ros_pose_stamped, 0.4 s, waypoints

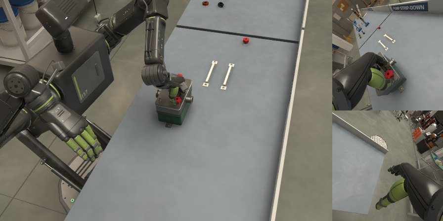R 379 -356 355, 0 0 -100, 100 0 0, 96, tips 15 -12 123, 21 106 124, 4 106 125, -13 107 122, -28 104 102. L 426 93 141, 0 1 -100, -6 -100 -1, 24, tips 16 -28 124, 24 -66 125, 6 -68 125, -10 -41 65, -21 -39 59. Base. Camera 916 -759 1092, -38 59 -72, 88 48 -7
right_pose: {position: {x: 0.3787, y: -0.3563, z: 0.3551}, orientation: {x: -0.707, y: -0.707, z: 0.000, w: 0.002}}
right_gripper: {position: 0.0960}
right_thumb: {thumb_x: 0.0150, thumb_y: -0.0120, thumb_z: 0.1231}
right_index: {index_x: 0.0211, index_y: 0.1056, index_z: 0.1242}
right_middle: {middle_x: 0.0040, middle_y: 0.1063, middle_z: 0.1253}
right_ring: {ring_x: -0.0125, ring_y: 0.1067, ring_z: 0.1216}
right_little: {little_x: -0.0281, little_y: 0.1044, little_z: 0.1022}
left_pose: {position: {x: 0.4258, y: 0.0927, z: 0.1406}, orientation: {x: -0.999, y: 0.032, z: -0.001, w: 0.005}}
left_gripper: {position: 0.0241}
left_thumb: {thumb_x: 0.0159, thumb_y: -0.0276, thumb_z: 0.1239}
left_index: {index_x: 0.0236, index_y: -0.0657, index_z: 0.1253}
left_middle: {middle_x: 0.0060, middle_y: -0.0676, middle_z: 0.1252}
left_ring: {ring_x: -0.0100, ring_y: -0.0406, ring_z: 0.0653}
left_little: {little_x: -0.0214, little_y: -0.0392, little_z: 0.0590}
base: {forward: 0.0000, left: 0.0000, turn_left: 0.000}

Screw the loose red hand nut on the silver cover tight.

right_pose: {position: {x: 0.3779, y: -0.3557, z: 0.3557}, orientation: {x: -0.707, y: -0.707, z: 0.001, w: 0.001}}
right_thumb: {thumb_x: 0.0149, thumb_y: -0.0120, thumb_z: 0.1231}
left_pose: {position: {x: 0.4249, y: 0.0942, z: 0.1394}, orientation: {x: -0.900, y: 0.436, z: 0.001, w: 0.007}}
left_gripper: {position: 0.0077}
left_thumb: {thumb_x: 0.0176, thumb_y: -0.0548, thumb_z: 0.1137}
left_index: {index_x: 0.0225, index_y: -0.0532, index_z: 0.1212}
left_middle: {middle_x: 0.0060, middle_y: -0.0561, middle_z: 0.1201}
left_ring: {ring_x: -0.0100, ring_y: -0.0406, ring_z: 0.0611}
left_little: {little_x: -0.0200, little_y: -0.0391, little_z: 0.0546}
base: {forward: 0.0004, left: -0.0008, turn_left: 0.000}
